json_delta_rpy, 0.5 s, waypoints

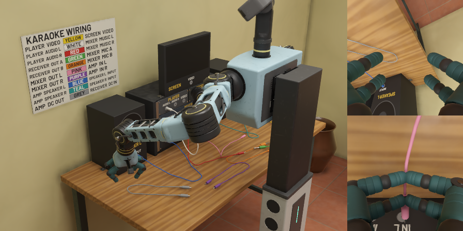R 454 -129 57, 4 0 -100, -1 100 0, 0, tips 19 -4 109, 19 6 109, -19 6 108, -19 -7 108. L 292 486 191, 26 -16 -95, 51 86 0, 57, tips 19 36 119, 19 -37 119, -19 -37 119, -19 36 119. Base. Camera -706 1323 1015, 61 -67 -41, -74 -67 -1

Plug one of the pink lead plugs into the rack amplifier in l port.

{"right": {"position": {"x": 7.8, "y": 1.0, "z": -14.8}, "rotation": {"roll": 0.3, "pitch": -0.9, "yaw": -1.1}, "thumb": {"thumb_x": 0.0, "thumb_y": 7.0, "thumb_z": -5.5}, "index": {"index_x": 0.0, "index_y": -11.0, "index_z": -9.0}, "middle": {"middle_x": 0.0, "middle_y": -8.0, "middle_z": -7.0}, "ring": {"ring_x": 0.0, "ring_y": 7.9, "ring_z": -6.4}}, "left": {"position": {"x": -0.1, "y": -0.3, "z": 0.1}, "thumb": {"thumb_x": 0.0, "thumb_y": 0.4, "thumb_z": -0.3}, "index": {"index_x": 0.0, "index_y": -0.3, "index_z": 0.0}, "middle": {"middle_x": 0.0, "middle_y": -0.6, "middle_z": 0.5}, "ring": {"ring_x": 0.0, "ring_y": -0.3, "ring_z": 0.0}}}
